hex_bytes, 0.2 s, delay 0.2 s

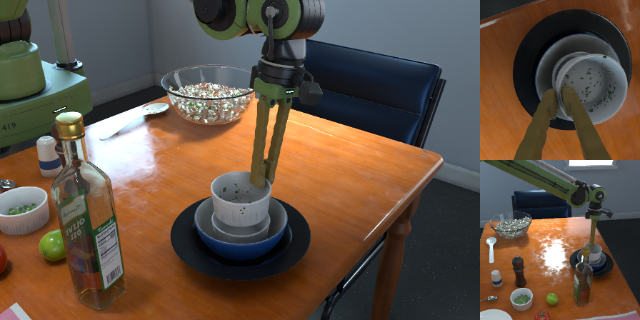R 38 391 650, -13 99 -10, -73 -17 -66, 3. Camera 523, 0 49 87, 100 0 0

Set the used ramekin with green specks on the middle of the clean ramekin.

7FD800831800800800FFF
